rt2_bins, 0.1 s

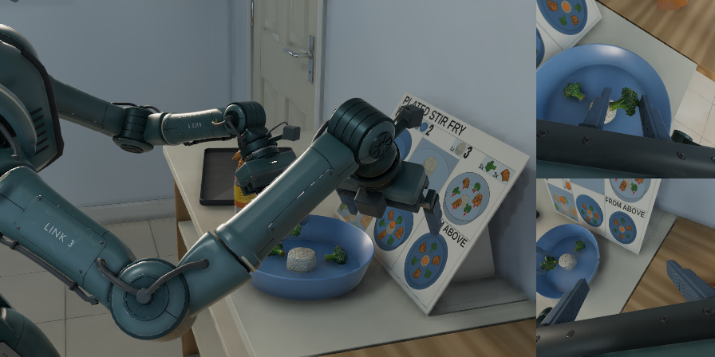R 604 -301 220, 47 44 -76, 67 -75 -1, 110. L 536 -60 109, 24 -62 -74, -93 -37 0, 40. Base. Camera 193 -1068 611, 27 89 -37, 96 -28 1

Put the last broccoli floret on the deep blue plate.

0 128 128 128 128 128 128 0 126 120 115 128 127 123 172 128 128 128
